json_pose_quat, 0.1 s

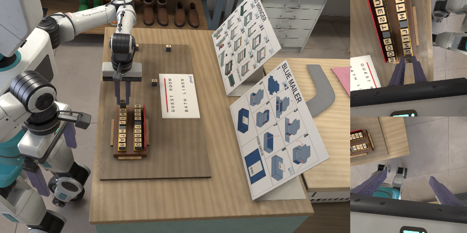R 328 -212 1177, 0 0 -100, 0 -100 0, 128. L 330 214 972, 0 -2 -100, -94 -33 0, 21. Base. Camera 639 -565 1893, -9 64 -76, 96 25 10
{"right": {"position": [0.328, -0.212, 1.177], "rotation": [0.001, -1.000, 0.000, -0.001], "gripper": 0.128}, "left": {"position": [0.330, 0.214, 0.972], "rotation": [0.006, 0.816, -0.579, 0.005], "gripper": 0.021}, "base": [0.000, 0.000, 0.000]}

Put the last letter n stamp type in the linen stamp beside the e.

{"right": {"position": [0.329, -0.212, 1.177]}, "left": {"position": [0.330, 0.214, 0.957], "gripper": 0.017}}
